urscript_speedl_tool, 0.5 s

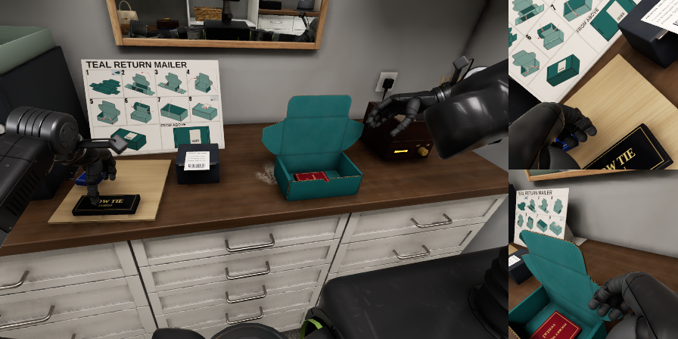R 365 293 645, -61 70 -37, -52 0 85, 57, tips 15 11 124, 21 83 125, 4 83 125, -12 84 121, -28 86 109. L -331 406 476, -8 100 -2, 9 -1 -100, 72, tips 15 -3 125, 21 -90 125, 4 -91 125, -12 -91 121, -27 -89 109. Base. Camera 485, 3 58 82, 100 -6 0

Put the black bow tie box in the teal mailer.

speedl(in_tool([0.000, 0.000, 0.000, 0.00, 0.00, 0.00]), a=5) # right
rq_move(101) # right
set_thumb([0.000, 0.000, 0.000]) # right
set_index([0.000, 0.000, 0.000]) # right
set_middle([0.000, 0.000, 0.000]) # right
set_ring([0.000, 0.000, 0.000]) # right
set_little([0.000, 0.000, 0.000]) # right
speedl(in_tool([-0.002, 0.002, 0.003, 0.00, 0.00, 0.00]), a=5) # left
rq_move(62) # left
set_thumb([0.000, 0.000, 0.000]) # left
set_index([0.000, 0.000, 0.000]) # left
set_middle([0.000, 0.000, 0.000]) # left
set_ring([0.000, 0.000, 0.000]) # left
set_little([0.000, 0.000, 0.000]) # left
set_base([0.000, 0.000, 0.000])
